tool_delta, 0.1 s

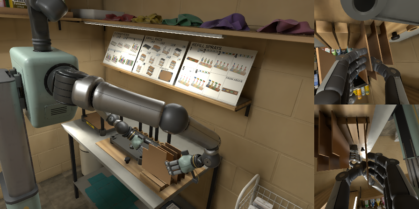R 105 660 851, -66 58 48, -61 -5 -79, 0, tips 0 -7 144, 23 9 146, 0 8 147, -23 8 146. L 19 724 1046, 81 53 -25, 43 -24 87, 3, tips 0 13 145, 23 -7 147, 0 -7 147, -23 -8 147. Base. Camera 1619, 2 37 93, 100 -6 0

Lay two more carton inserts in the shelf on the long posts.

R500500500t500511495i500492497m500489495r500491495 L498501498500500500497t500483493i500506496m500509496r500509496 B500500500
